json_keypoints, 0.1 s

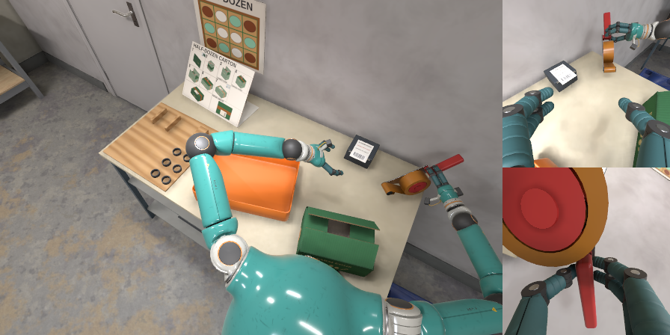R 717 -374 163, 90 42 -10, -16 54 83, 16, tips 0 -18 146, 12 14 146, -12 15 146. L 573 14 237, 50 -66 -57, -83 -55 -9, 95, tips 0 57 145, 12 -56 146, -12 -56 146. Base. Camera -134 79 1117, 52 21 -83, 36 -93 -1
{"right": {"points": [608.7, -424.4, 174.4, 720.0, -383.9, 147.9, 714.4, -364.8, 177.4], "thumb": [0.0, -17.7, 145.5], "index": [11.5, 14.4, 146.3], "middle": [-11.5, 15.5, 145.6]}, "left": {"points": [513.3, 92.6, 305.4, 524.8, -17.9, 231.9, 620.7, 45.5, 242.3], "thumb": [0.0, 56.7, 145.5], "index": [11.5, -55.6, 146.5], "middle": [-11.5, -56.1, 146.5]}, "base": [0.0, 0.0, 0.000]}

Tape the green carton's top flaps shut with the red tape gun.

{"right": {"points": [615.9, -443.7, 160.6, 724.7, -392.1, 156.1, 718.9, -382.6, 173.8], "thumb": [0.0, 10.0, 131.5], "index": [11.5, -9.5, 134.2], "middle": [-11.5, -3.5, 137.5]}, "left": {"points": [513.0, 92.7, 305.5, 524.5, -17.8, 232.1, 620.5, 45.7, 242.4], "thumb": [0.0, 56.5, 145.1], "index": [11.5, -55.9, 146.4], "middle": [-11.5, -56.0, 146.3]}, "base": [-0.1, 0.3, 0.000]}
